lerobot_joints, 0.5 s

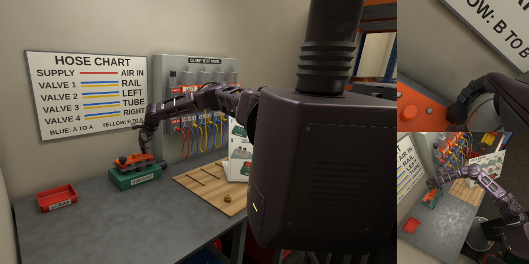R joints 96 76 -118 72 62 -51 69, 477 -585 122, -1 1 -100, 55 -84 -1, 36, tips 13 14 105, 19 63 106, 5 64 106, -9 35 48, -18 34 43. Torso joints 730. Base. Camera 203 325 497, 4 -95 -30, -100 -5 4
{"j1.pos": 96.2, "j2.pos": 75.6, "j3.pos": -118.0, "j4.pos": 71.5, "j5.pos": 62.1, "j6.pos": -50.9, "j7.pos": 69.4, "grip.pos": 45, "thumb_x.pos": 12.9, "thumb_y.pos": 14.4, "thumb_z.pos": 104.6, "index_x.pos": 19.4, "index_y.pos": 63.1, "index_z.pos": 105.5, "middle_x.pos": 4.7, "middle_y.pos": 63.7, "middle_z.pos": 106.1, "ring_x.pos": -8.6, "ring_y.pos": 35.4, "ring_z.pos": 48.3, "little_x.pos": -18.3, "little_y.pos": 34.4, "little_z.pos": 43.4, "t1.pos": 729.8, "forward.pos": 0.0, "left.pos": 0.0, "turn_left.pos": 0.0}

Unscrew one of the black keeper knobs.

{"j1.pos": 91.1, "j2.pos": 56.0, "j3.pos": -118.6, "j4.pos": 46.3, "j5.pos": 72.9, "j6.pos": -79.4, "j7.pos": 107.6, "grip.pos": 46, "thumb_x.pos": 13.0, "thumb_y.pos": 14.4, "thumb_z.pos": 104.5, "index_x.pos": 19.4, "index_y.pos": 64.1, "index_z.pos": 105.5, "middle_x.pos": 5.7, "middle_y.pos": 63.9, "middle_z.pos": 105.2, "ring_x.pos": -8.6, "ring_y.pos": 33.4, "ring_z.pos": 54.4, "little_x.pos": -17.9, "little_y.pos": 32.4, "little_z.pos": 49.5, "t1.pos": 727.2, "forward.pos": 0.1, "left.pos": 0.2, "turn_left.pos": 0.0}
